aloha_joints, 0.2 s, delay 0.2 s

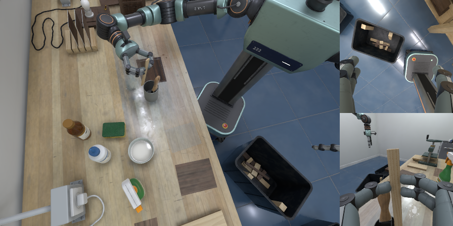R joints 23 63 74 140 -92 10, 509 -405 238, 26 95 -14, 96 -25 8, 12, tips 0 -16 129, 12 13 130, -12 13 130. L joints -10 140 120 -48 59 -68, 410 361 185, 0 0 -100, 0 -100 0, 126, tips 0 75 145, 12 -74 147, -12 -74 147. Torso joints 580. Camera 811 -185 750, -36 -11 -92, -50 86 9
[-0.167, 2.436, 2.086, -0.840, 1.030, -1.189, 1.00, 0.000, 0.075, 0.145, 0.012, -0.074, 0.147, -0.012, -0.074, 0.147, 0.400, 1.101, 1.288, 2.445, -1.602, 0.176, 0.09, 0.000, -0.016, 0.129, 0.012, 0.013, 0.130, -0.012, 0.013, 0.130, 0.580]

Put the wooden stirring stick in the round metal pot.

[-0.168, 2.438, 2.086, -0.840, 1.029, -1.190, 1.00, 0.000, 0.075, 0.145, 0.012, -0.074, 0.147, -0.012, -0.074, 0.147, 0.339, 1.129, 1.293, 2.533, -1.586, 0.183, 0.00, 0.000, -0.011, 0.127, 0.012, 0.009, 0.128, -0.012, 0.010, 0.129, 0.580]
